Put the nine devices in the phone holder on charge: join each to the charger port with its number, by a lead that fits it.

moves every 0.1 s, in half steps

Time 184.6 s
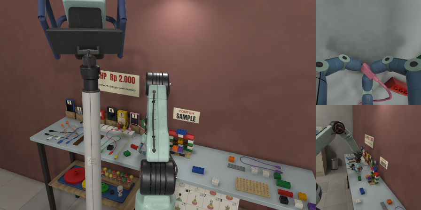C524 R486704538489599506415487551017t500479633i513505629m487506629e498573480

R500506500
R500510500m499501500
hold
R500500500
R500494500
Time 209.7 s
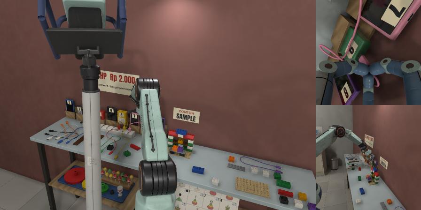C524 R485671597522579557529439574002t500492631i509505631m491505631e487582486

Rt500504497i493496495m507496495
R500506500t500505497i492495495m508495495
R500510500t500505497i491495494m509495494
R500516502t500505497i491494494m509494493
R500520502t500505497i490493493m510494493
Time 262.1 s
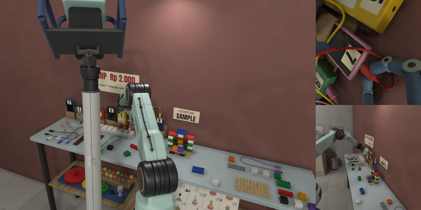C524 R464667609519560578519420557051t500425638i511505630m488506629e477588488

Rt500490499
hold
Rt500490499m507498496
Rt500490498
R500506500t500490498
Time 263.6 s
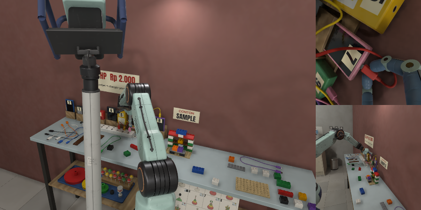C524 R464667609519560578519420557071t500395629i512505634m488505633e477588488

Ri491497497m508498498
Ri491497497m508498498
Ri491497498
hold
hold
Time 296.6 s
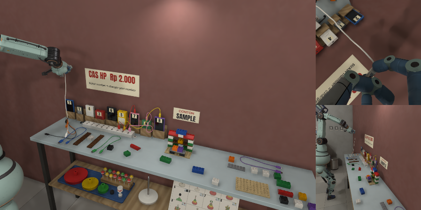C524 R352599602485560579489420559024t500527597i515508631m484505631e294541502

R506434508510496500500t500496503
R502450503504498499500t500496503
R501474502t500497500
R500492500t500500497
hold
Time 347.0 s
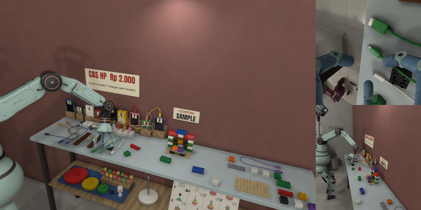C524 R421698543499587451565538566052t500466635i529517635m471517635e360592539

R501526494
R499516491499500498500
R495506486
R494500482
R496500481
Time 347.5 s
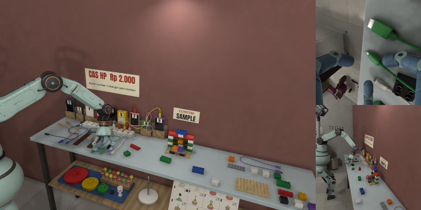C524 R420702539501586450565538566052t500466635i529517635m471517635e361593539

R501500484
R505500486
R506498488
R506496488
R503488493
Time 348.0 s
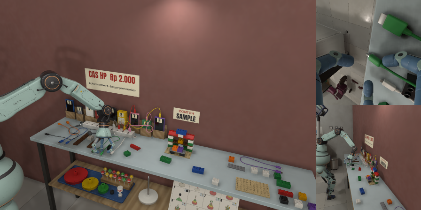C524 R421702536500586450565538566052t500466635i529517635m471517635e361592537

R499480498
R498482501
R498494501
hold
hold
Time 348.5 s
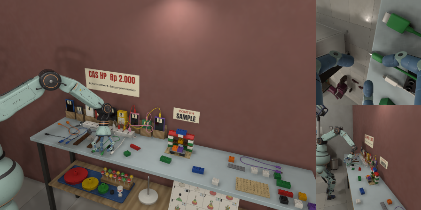C524 R421699536500586450565538566052t500466635i529517635m471517635e360590537

R493482507502500503500t500507498i495497498m505497498
R485462521507502510500t500513498i490494498m511494498
R474450539514502519500i490494498
R464450553521504529500t500501498i497498497m503498497
R462468557523504528500t500502500i497498500m503498500
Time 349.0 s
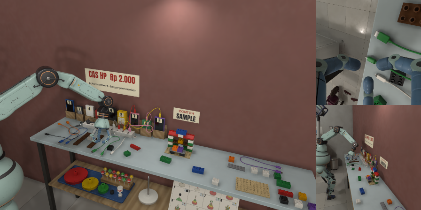C524 R414688545486591461561540569031t500476632i521512632m480512632e358585536

R465490555520504525500
R477514536513502518500
R488528518505502511500
R496522505i499500500
R498508501501500502500
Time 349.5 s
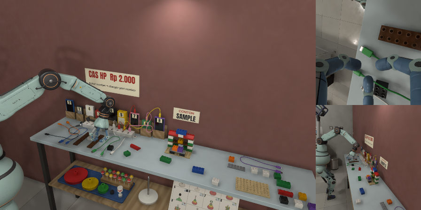C524 R410692552475591468557541571027t500478633i519511633m481511633e360589537

hold
R500500500
Rt500509502
Rt500507505
Rt500513498
Rt500516492
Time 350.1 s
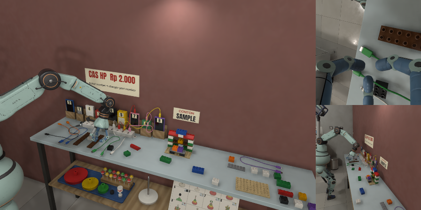C524 R409692552475591468557541571022t500487636i519511633m481511633e360589537

Rt500516492
Rt500515490
Rt500514489
Rt500514489
Rt500513488
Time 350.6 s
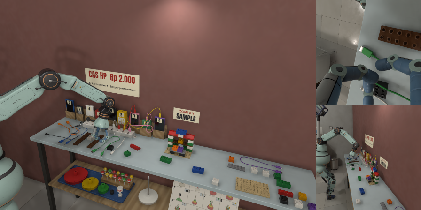C524 R410692552475591468557541571020t500511620i519511633m481511633e360589537

Rt500511487
Rt500511486
Rt500509487
hold
R499502498t500503495
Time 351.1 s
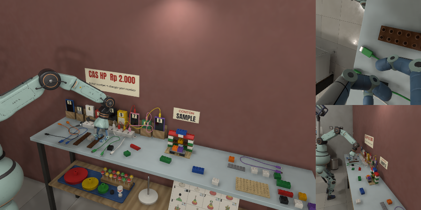C524 R410692552475591468557541571030t500526601i519511633m481511633e360589537

R489516485500498500500
R480530472
R479540471501496502500t500500501
R482544476
R487540482t500500502
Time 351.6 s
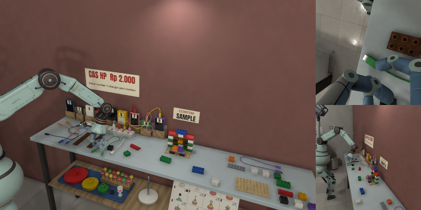C524 R405700546475591468555541573031t500528600i519511633m481511633e360589536

R493532490t500501502
R498524497t500501502
R499520498
hold
Rt500500499
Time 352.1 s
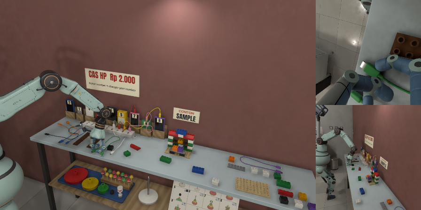C524 R404706545475591468555540573031t500529602i518510632m481510632e361591536

hold
hold
R497500500
R497498500500502500500t500500501
hold
R500498500t500499499
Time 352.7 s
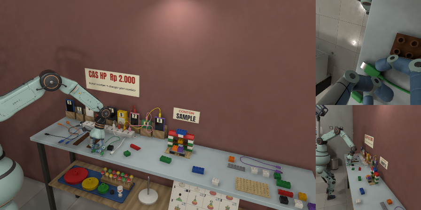C524 R404706545475592468556540572031t500528602i518511633m481511633e361590536

hold
hold
Ri496498501m504498501
hold
Rt500501501i493496495m507496495
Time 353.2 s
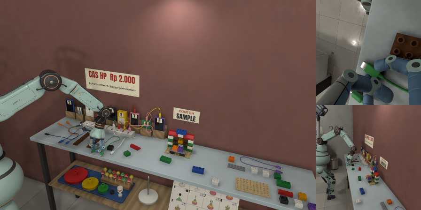C524 R404706545475591468556540572027t500528601i516509634m484509634e361590536

Rt500501502i493496495m507496495
Ri493496495m507496495
Ri492497495m508498495
Rt500499498i492498495m509499495
Rt500499499i492499495m509500495
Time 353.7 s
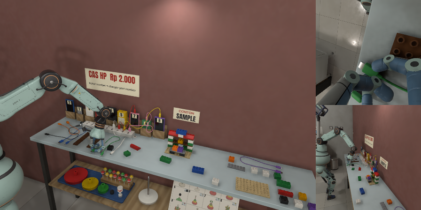C524 R404706545475591468556540572025t500528602i515506631m485506631e361590536

Rt500499499
Rt500499498
hold
hold
R500484500
R501468504502500499500
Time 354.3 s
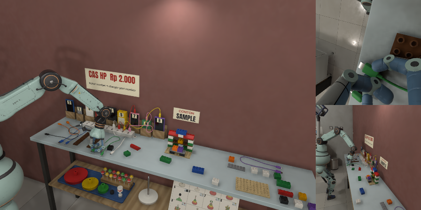C524 R404704545475591468556540572024t500527599i515506631m485506631e361590536

R501450512508498494500
R504438522516496488500
R506436535528492480500
R509440550537490476500
R509450557542490472500
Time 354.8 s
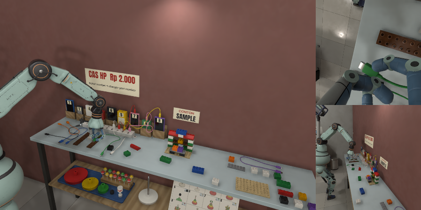C524 R406690553489598486556518581024t500527599i515506631m485506631e351574532

R512462561544490473500
R512472561544490473500
R511478559543490471500
R511482559543490471500
R513486555540492473500
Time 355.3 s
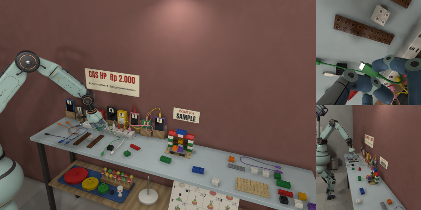C524 R409682571515596525547471583024t500527599i515506631m485506631e341564527

R514492549535492477500
R510496545530492481500
R510496542529494482500
R510498542529494482500
R511500549530494481500
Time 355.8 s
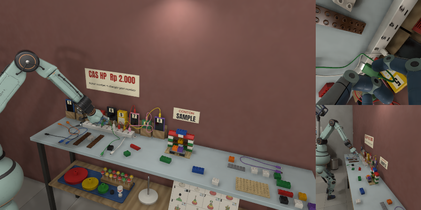C524 R412680583529581551534441574024t500527599i515506631m485506631e342564527

R515500558532492479500
R519504568531492478500
R522506571531494478500
R520508562521496485500
R515510548511498492500
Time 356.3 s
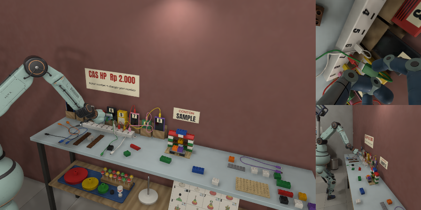C524 R417680600537560570518421558024t500527599i515506631m485506631e347572534

R508508529
hold
hold
hold
R496512515503498498500
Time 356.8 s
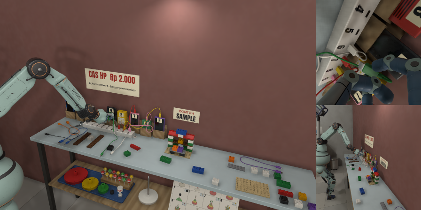C524 R418681604538558572517419556024t500527599i515506631m485506631e349575535

R492526530506496495500
R490536537510496493500
R488540538510494490500
R489540530510494490500
R494534519
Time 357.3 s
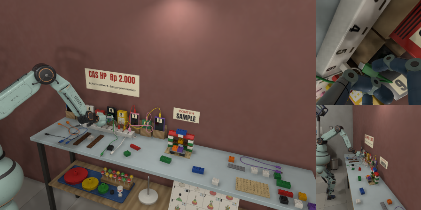C524 R416690613538550578509414550024t500527599i515506631m485506631e352585542

R496518508503500498500
hold
R500500500
hold
hold
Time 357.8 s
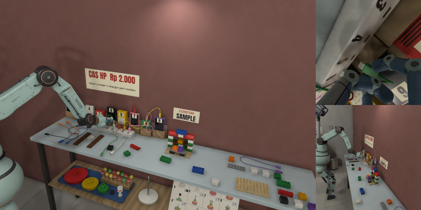C524 R415693614539548579508413549024t500527599i515506631m485506631e353587543

hold
R501506494513496498500
R501512492522494496500
R501516494518496497500
R502514499
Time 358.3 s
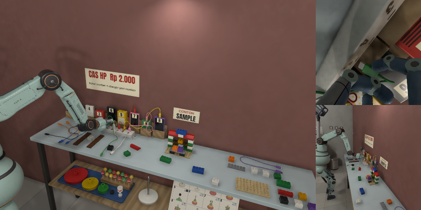C524 R416695613537539584505408540024t500527599i515506631m485507631e357592543

R500514500
R500510500
hold
R499504498
hold
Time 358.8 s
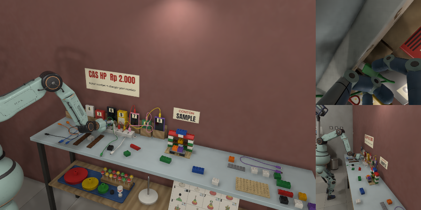C524 R415697613537538585505408539024t500527599i515506631m485507631e358594544

R500500500
hold
R500502500
R497504502
R497506502
R498508501t500501501
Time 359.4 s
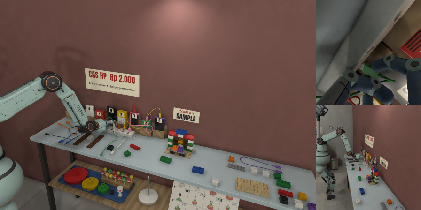C524 R415697613537538584505408539024t500527599i516506631m485508632e358594544

R500506500495500504500t500501500
R502504499483500507500t500499498i492499496m508497495
R502502499475500510500t500497501m507495495
R499500498471500511500t500498499i492500496
R499500498469500512500t500500499
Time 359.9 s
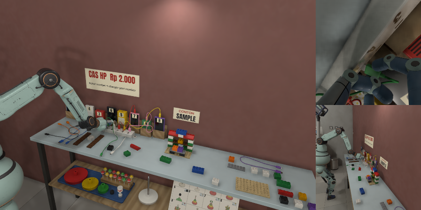C524 R415698613534553577511416553024t500526599i516506631m486509631e355589543

R499500498469500512500
R499498498475500510500
R500500497486500505500
hold
R500500500
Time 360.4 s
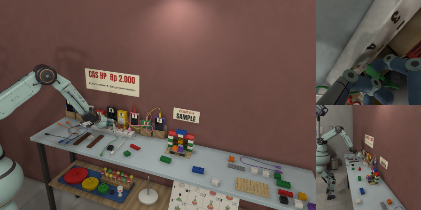C524 R415698612530568567515427567024t500527597i516506631m485508631e352585543

hold
hold
R503500500
R504502499
R506502498
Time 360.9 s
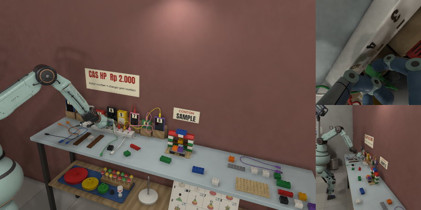C524 R415698612530568567515427567024t500527597i516506631m485507631e352585543

R507502500
R507504500
R504506499
R504506499
hold
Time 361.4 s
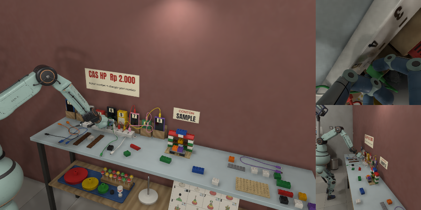C524 R416698612530568567515427567024t500527597i517507631m486508631e353586543

hold
R500502500
hold
R498500501
hold
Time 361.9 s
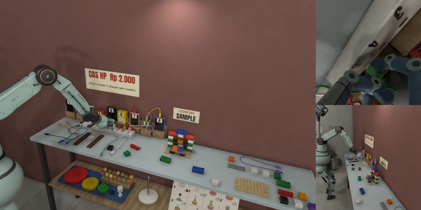C524 R416698612531568567515427567024t500527597i517506631m486508631e352585543

R498500501
hold
hold
hold
R498502501
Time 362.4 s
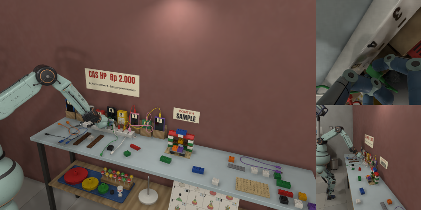C524 R416698612530568567515427567024t500527597i516506631m486507631e352585543

R497504500
R497506500
R497506500
hold
hold
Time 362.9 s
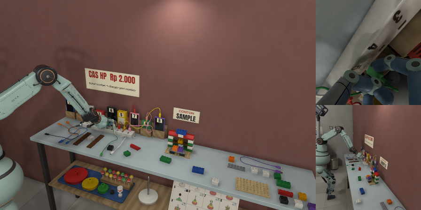C524 R415699612530568567515427567024t500527597i516507631m485508631e352586543

R500504500
hold
hold
hold
hold
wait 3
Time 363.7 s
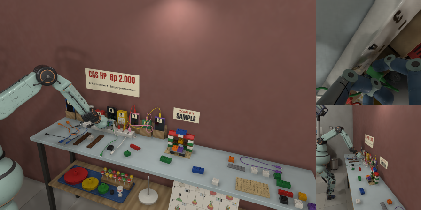C524 R415699612530568567515427567024t500527597i516507631m485507631e352586543

hold
hold
hold
R498504501495500504500t500495508i495499501m504499502
R498504501491500504500t500471529i503504502m496504503
R500504500488500504500t500455533i504505502m495504502
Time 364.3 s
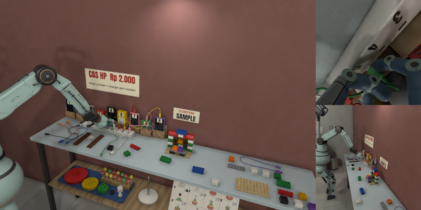C524 R415699612529570565516430569020t500520607i515508633m485509633e352585543

R501500502489500505500t500460525
R501492502490502507500t500470515i502502500m495502500
R503490500491502511500t500474511i500500499
R504482502492502513500t500475510
R505478504494504512500t500479507
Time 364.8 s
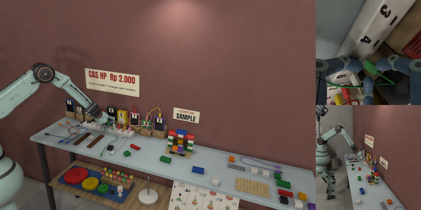C524 R415695612525578557522438575030t500476633i519511633m480512633e350582543

R504476509494504512500t500494502m499501500
R505480506491504511500t500507498
R504490502493502507500t500510497m501500500
R503498500t500508498m502499500
Rt500504499
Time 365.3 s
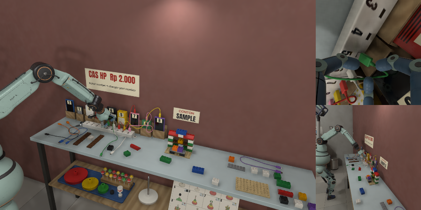C524 R416691613520583553529444577030t500476633i519511632m480512633e350582543

hold
R500500503t500505500i495497500m505497500
R495500514t500503500i498498500m503498500
R489500523t500503498i495497497m506496497
R491500519t500503500i496498500m504497500
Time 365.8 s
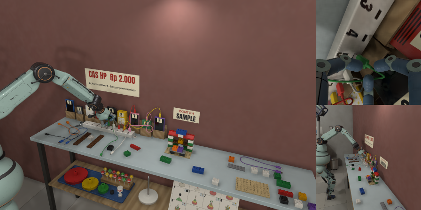C524 R415691616520583553529444577021t500481633i516509632m484509633e349582544

Rt500504500m504497500
Ri497498502m503498501
Rt500504500i497498500m503498500
R501500494t500500499i499499499m502499499
R502500489t500506496i492495494m508496494
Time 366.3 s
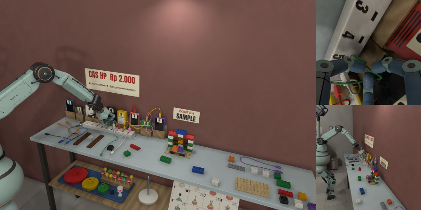C524 R415691616520583553529444577010t500486632i511507632m489506632e349582544

R504500485t500510493i487492489m514492489
R505502486t500511493i485492489m515492489
R503504488t500498502i500501501m500501501
R502504489498500501500t500498503i498500501m502500501
R501508492m502500500
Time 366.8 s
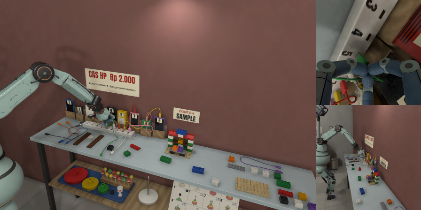C524 R416691613520583553529444577002t500490630i508504630m492504630e349581542

R500510497t500499503i502502503m497502503
R500514500t500499502
R501518502i503502503m496502503
R501516502
R500518500
